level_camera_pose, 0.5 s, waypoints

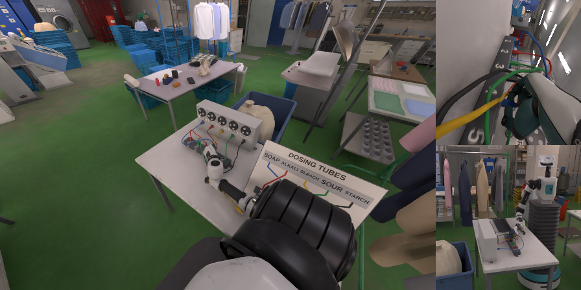R -9 645 610, 46 48 75, -80 -16 59, 1, tips 16 36 106, 18 59 109, 6 44 66, -10 43 58, -22 41 53. Base. Head -49 44. Camera 1515, 0 70 72, 100 -1 0
R498661403546548575420484559001t500500500i500500500m500500500r500500500l500500500 B500500500 E500500

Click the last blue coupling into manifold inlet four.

R498661403546548575421484559017t502490501i498512499m500499509r500498508l501498507
